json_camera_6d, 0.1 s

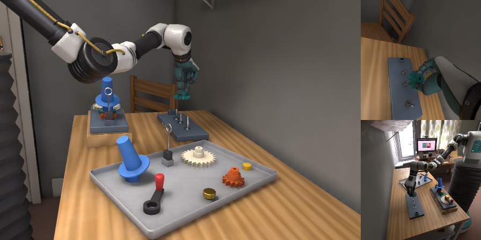R 6 -110 1058, -5 95 29, 34 -26 90, 22, tips 15 30 124, 24 67 126, 5 66 125, -10 43 56, -22 42 51. Base. Camera 354, 4 -96 -29
{"arm": {"position": [0.006, -0.110, 1.058], "rotation": [-0.940, -0.141, 0.310, 0.337, -0.262, 0.904], "gripper": 0.022, "thumb": [0.015, 0.030, 0.124], "index": [0.024, 0.067, 0.126], "middle": [0.005, 0.066, 0.125], "ring": [-0.010, 0.043, 0.056], "little": [-0.022, 0.042, 0.051]}, "base": [0.000, 0.000, 0.000]}

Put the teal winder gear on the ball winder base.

{"arm": {"position": [0.005, -0.104, 1.060], "rotation": [-0.940, -0.141, 0.309, 0.337, -0.262, 0.904], "gripper": 0.007, "thumb": [0.019, 0.063, 0.109], "index": [0.021, 0.046, 0.119], "middle": [0.006, 0.049, 0.118], "ring": [-0.011, 0.044, 0.055], "little": [-0.022, 0.042, 0.050]}, "base": [0.000, 0.000, 0.000]}
